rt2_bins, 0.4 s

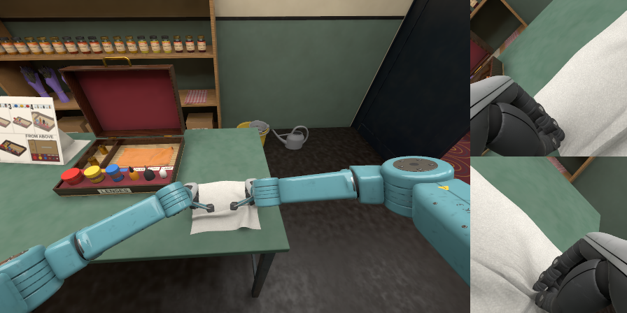R 505 -96 29, 0 0 -100, 100 0 0, 0, tips 13 41 122, 22 51 125, 5 51 126. L 504 105 29, 1 0 -100, -100 0 -1, 0, tips 12 -43 121, 21 -47 124, 5 -50 123. Base. Head -5 42. Camera 131 -7 594, 74 -6 -67, -9 -100 0

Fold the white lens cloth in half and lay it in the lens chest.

0 128 128 155 128 128 128 255 128 128 128 128 127 128 128 128 128 128 128 155 128 128 128 255 128 127 128 128 127 128 128 129 128 128 128 128 128 128
